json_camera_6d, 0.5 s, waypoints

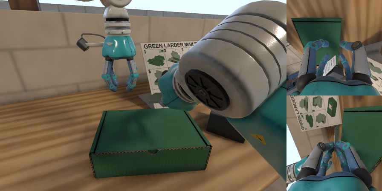R 63 -7 328, -6 9 99, -68 73 -11, 0, tips 0 -6 123, 6 0 123, 0 7 123, -6 0 123. L -59 -31 388, 0 90 43, -77 -27 58, 39, tips 0 27 123, 27 0 123, 0 -26 123, -26 0 123. Base. Head 7 25. Camera 1075, 0 -91 -42
{"right": {"position": [0.063, -0.007, 0.328], "rotation": [0.732, 0.681, -0.019, -0.679, 0.727, -0.107], "gripper": 0.000, "thumb": [0.000, -0.006, 0.123], "index": [0.006, 0.000, 0.123], "middle": [0.000, 0.007, 0.123], "ring": [-0.006, 0.000, 0.123]}, "left": {"position": [-0.059, -0.031, 0.388], "rotation": [-0.643, 0.331, -0.691, -0.766, -0.274, 0.582], "gripper": 0.039, "thumb": [0.000, 0.027, 0.123], "index": [0.027, 0.000, 0.123], "middle": [0.000, -0.026, 0.123], "ring": [-0.026, 0.000, 0.123]}, "base": [0.000, 0.000, 0.000], "head": [0.128, 0.437]}

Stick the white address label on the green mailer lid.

{"right": {"position": [0.041, -0.003, 0.335], "rotation": [0.732, 0.679, -0.056, -0.679, 0.720, -0.146], "gripper": 0.000, "thumb": [0.000, 0.012, 0.111], "index": [-0.012, -0.001, 0.112], "middle": [0.001, -0.009, 0.113], "ring": [0.013, 0.000, 0.110]}, "left": {"position": [-0.059, -0.031, 0.388], "rotation": [-0.643, 0.331, -0.691, -0.766, -0.274, 0.582], "gripper": 0.040, "thumb": [0.000, 0.027, 0.124], "index": [0.027, 0.000, 0.123], "middle": [0.000, -0.027, 0.123], "ring": [-0.027, 0.000, 0.123]}, "base": [-0.001, 0.000, 0.000], "head": [0.128, 0.439]}
